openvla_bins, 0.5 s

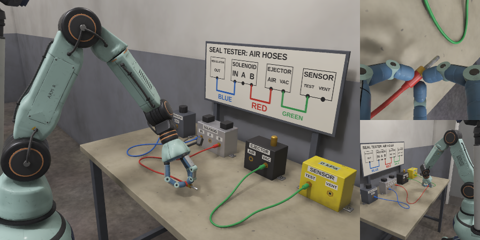R 27 205 926, 38 91 -15, -37 0 -93, 13, tips 0 -17 132, 11 6 131, -12 7 132. Base. Camera 1388, 0 -95 -32

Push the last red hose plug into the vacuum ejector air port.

140 102 127 112 86 91 0 128 130 127 127 127 128 130 126 126 128 128 128
